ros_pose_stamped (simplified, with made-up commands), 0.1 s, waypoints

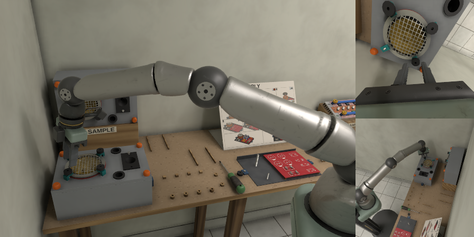R 794 65 190, 16 7 -98, -86 50 -11, 32. Base. Camera 295 597 670, 26 -85 -45, -95 -31 4
pose: {position: {x: 0.7943, y: 0.0649, z: 0.1896}, orientation: {x: -0.500, y: 0.861, z: -0.010, w: 0.088}}
gripper: {position: 0.0317}
base: {forward: 0.0000, left: 0.0000, turn_left: 0.000}

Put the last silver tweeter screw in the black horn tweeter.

pose: {position: {x: 0.7849, y: 0.0527, z: 0.2053}, orientation: {x: -0.595, y: 0.797, z: -0.021, w: 0.100}}
base: {forward: -0.0001, left: 0.0000, turn_left: 0.000}
